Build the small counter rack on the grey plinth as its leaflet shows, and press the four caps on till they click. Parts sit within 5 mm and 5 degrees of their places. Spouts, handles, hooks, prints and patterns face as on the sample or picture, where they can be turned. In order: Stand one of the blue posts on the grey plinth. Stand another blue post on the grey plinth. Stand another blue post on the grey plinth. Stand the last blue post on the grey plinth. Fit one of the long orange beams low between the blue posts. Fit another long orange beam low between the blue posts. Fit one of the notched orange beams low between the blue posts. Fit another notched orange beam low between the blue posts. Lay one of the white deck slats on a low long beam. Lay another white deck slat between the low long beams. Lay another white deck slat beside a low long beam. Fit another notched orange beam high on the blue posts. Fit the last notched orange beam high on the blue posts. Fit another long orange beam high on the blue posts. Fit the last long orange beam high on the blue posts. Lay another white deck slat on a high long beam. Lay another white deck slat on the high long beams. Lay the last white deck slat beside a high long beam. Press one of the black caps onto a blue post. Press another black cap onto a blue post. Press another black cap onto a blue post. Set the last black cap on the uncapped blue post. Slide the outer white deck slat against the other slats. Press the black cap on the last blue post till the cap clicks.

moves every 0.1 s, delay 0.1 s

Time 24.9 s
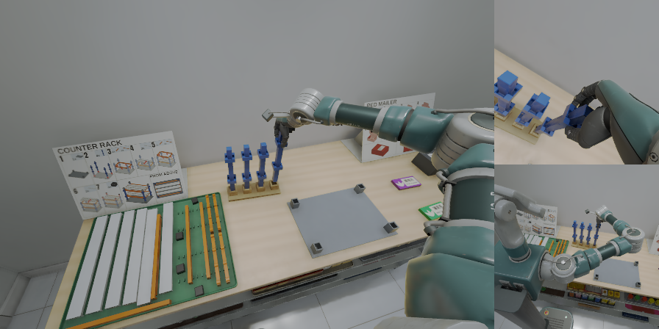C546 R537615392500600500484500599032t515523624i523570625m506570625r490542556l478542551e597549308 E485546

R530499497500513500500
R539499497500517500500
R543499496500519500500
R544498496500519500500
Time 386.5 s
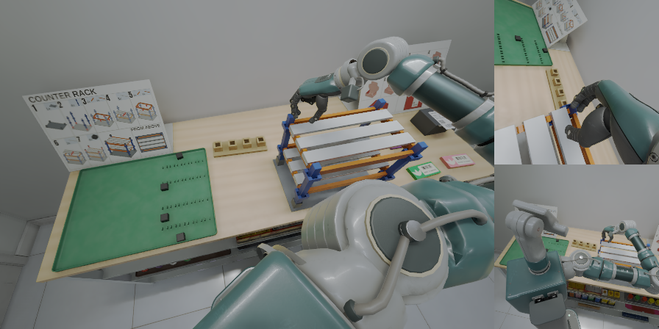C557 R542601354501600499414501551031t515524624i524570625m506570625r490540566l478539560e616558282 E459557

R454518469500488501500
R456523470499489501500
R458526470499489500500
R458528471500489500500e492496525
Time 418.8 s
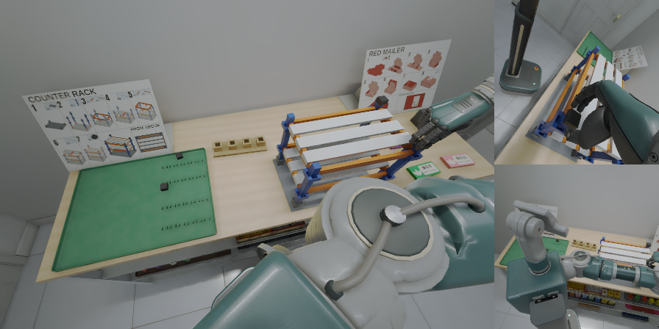C557 R629605338499600499403498474038t515519624i523572625m507572625r490542560l478541554e616547278 E459557

R498494500t500501500r500498504
R497487500m500501500r500500502l500500502
R491480499r500500502l500500501
R483478499l500500501
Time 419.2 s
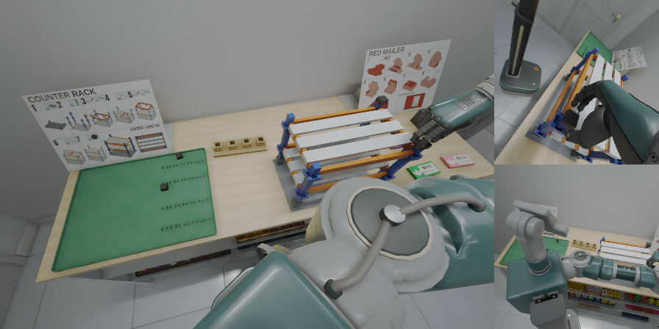C557 R629602338499600499403499474038t515520624i524573625m507573625r490539564l479539559e616547277 E459557

R469486499r500501502
R456496500e501495488
R446502500e501497487
R442504500
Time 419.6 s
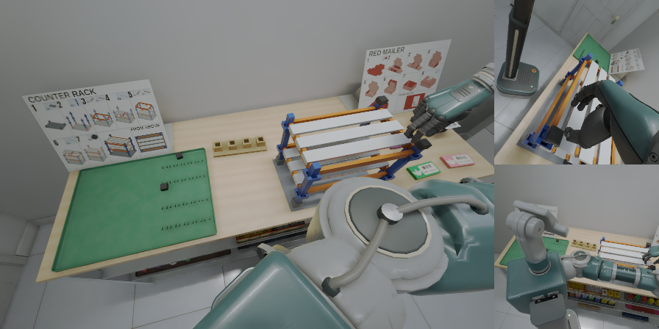C557 R616597338500600499403499474038t515520624i524573625m507574625r490540566l478539559e617544271 E459557

R441504500
R441505501
R441505501
R440505501
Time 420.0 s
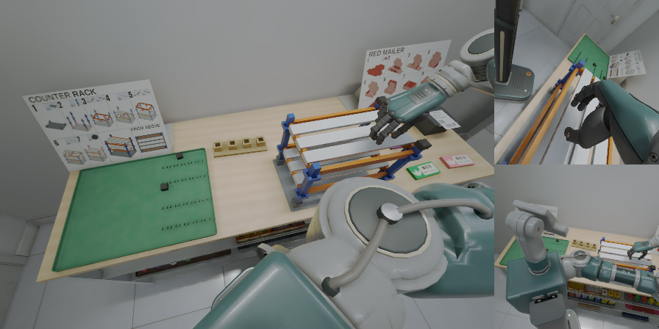C557 R596599338500600499403500474038t515520624i524573625m507574625r490540566l478539559e618544269 E459557

R440505500
R440505500
R441505500
R441504500
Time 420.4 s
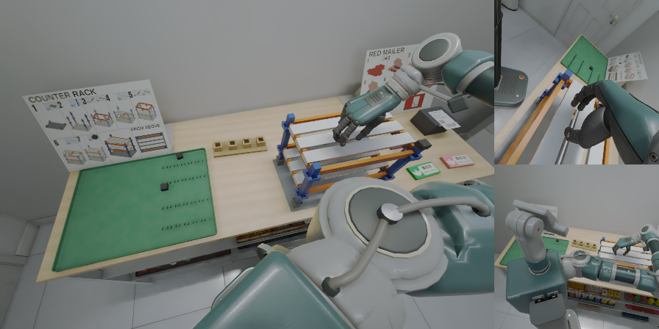C557 R572601337500600498403500474038t515520624i524573625m507574625r490540566l478539559e617544272 E459557

R441504500
R441505500
R441506500
R442507500
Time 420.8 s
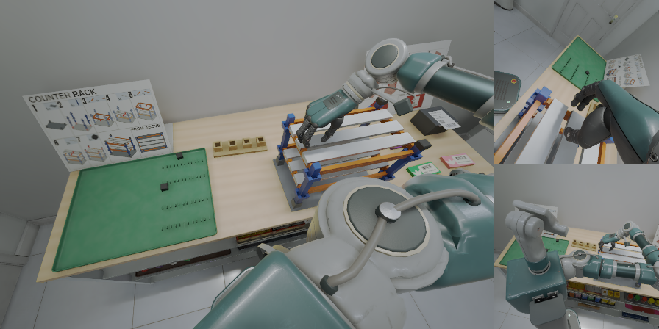C557 R546604337500600498403500474038t515520624i524573625m507574625r490540566l478539559e615544286 E459557

R443511500
R444516499
R446522499
R448525499
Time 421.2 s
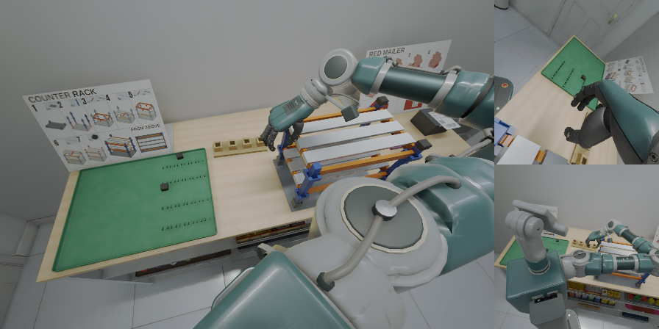C557 R524609338501600499403500474038t515520624i524573625m507574625r490540566l478539559e608546303 E459557

R449527499
R449527498
R449528498
R450528498
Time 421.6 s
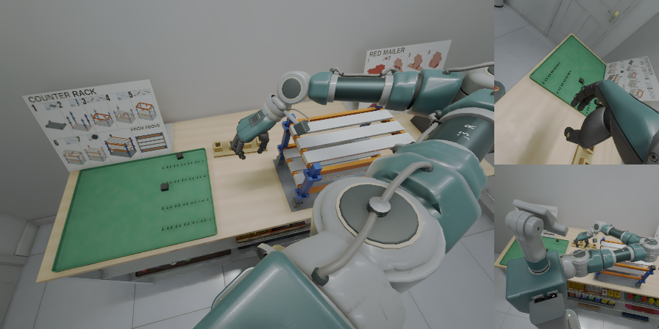C557 R503620337501600499403501474038t515520624i524573625m507574625r490540566l478539559e595552320 E459557

R450527499501501500500
R450527499
R449526498e456515530
R450527498500500501500
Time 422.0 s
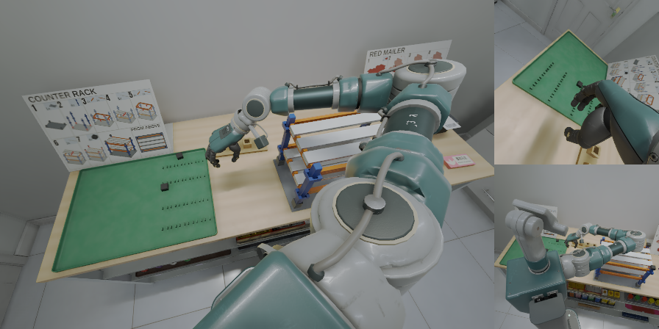C557 R483632337502600499403501475038t515520624i524573625m507574625r490540566l478539559e578559333 E459557

R450526499
R450528498
R450527498
R450527498
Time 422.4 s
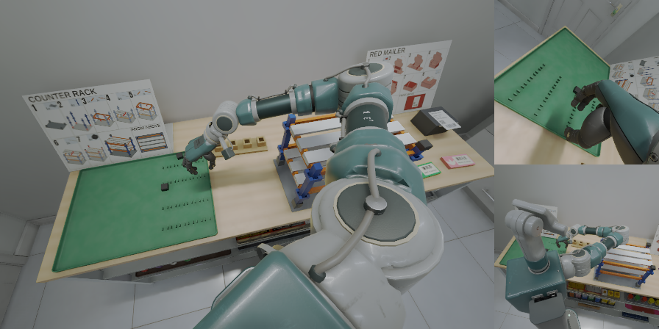C557 R463643337501600499403501475038t515520624i524573625m507574625r490540566l478539559e557567341 E459557

R451527498
R450527498501501500500
R450526499e448520499
R451526498e447518496
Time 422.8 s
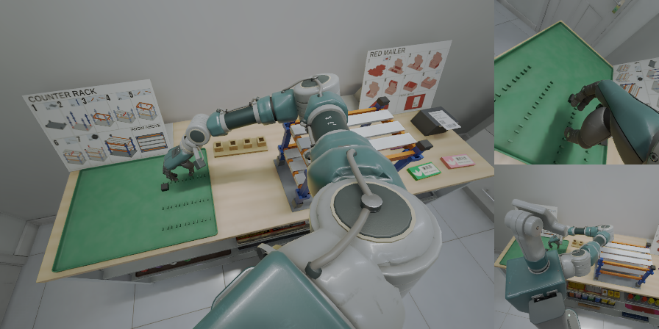C557 R442655337502600499403501475038t515520624i524573625m507574625r490540566l478539559e536576342 E459557

R454525499
R460522499
R473518499
R487514498
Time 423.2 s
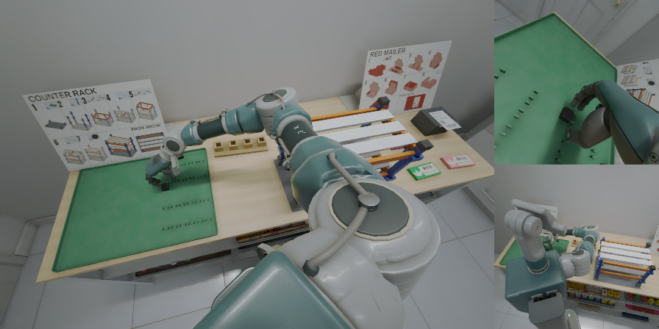C557 R425665337502600499403502475038t515520624i524573625m507574625r490540566l478539559e520583338 E459557

R497507499
R500502499500500500500
R500499499
hold
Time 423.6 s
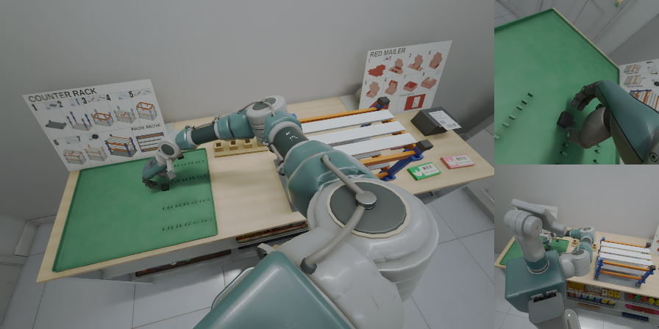C557 R423668337502600500403501475038t515520624i524573625m507574625r490540566l478539559e518584337 E459557

hold
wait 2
R502498498
hold
hold
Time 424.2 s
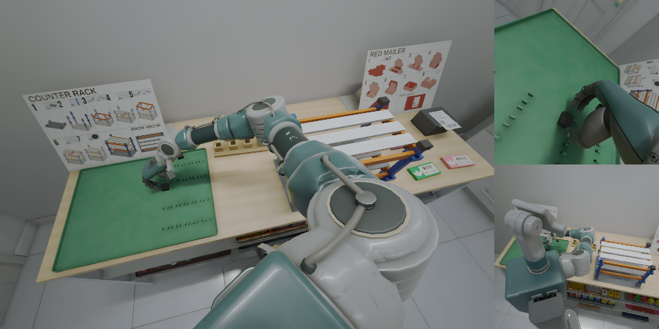C557 R423668337502600499403502475038t515520624i524573625m507574625r490540566l478539559e518584337 E459557

hold
R500505497
R500511496501500500500
R500514497
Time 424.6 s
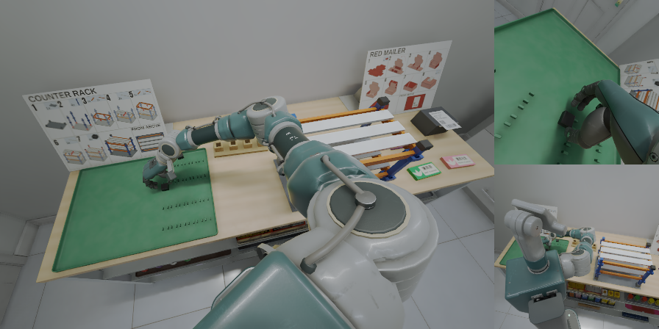C557 R424669336502600499403502475038t515520624i524573625m507574625r490540566l478539559e518584337 E459557

R500513498
R500508498
R500503499
hold
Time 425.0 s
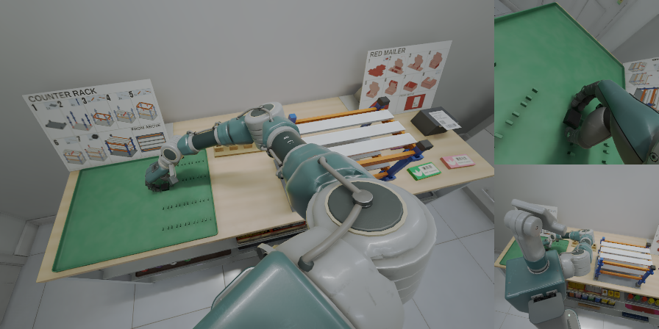C557 R424673336502600500403502475038t515520624i524573625m507574625r490540566l478539559e517587336 E459557

Rt500503500i500498500m500498500
Rt500505500i500495500m500496500
Rm500496500
Rt500504500i500495500m500496500
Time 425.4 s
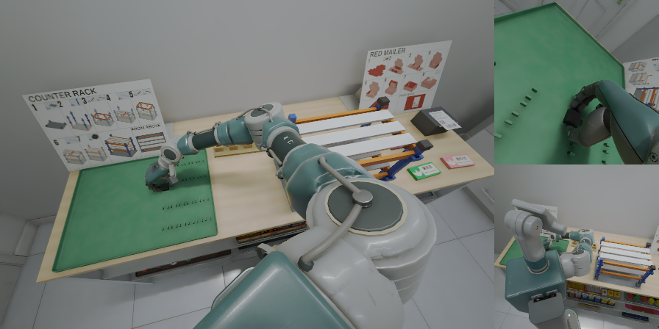C557 R424673336502600500403502475032t515524624i524570625m507571625r490540566l478539559e517588336 E459557

Rt500504500i500495500m500496500
Ri500495500m500496500
Rt500504500i500495500m500496500
Rt500499500i500501500m500496500
